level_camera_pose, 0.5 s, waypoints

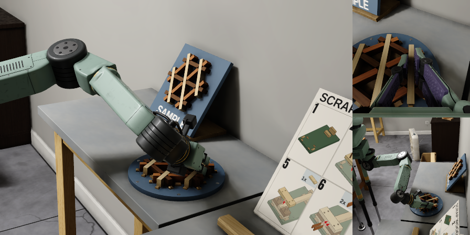R 79 563 1100, 38 58 72, 89 -1 -46, 11. Base. Camera 609, 2 38 93, 100 -4 0
R520641525538558572589499454011 B500500500

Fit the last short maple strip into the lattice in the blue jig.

R520639525538558572589499454026
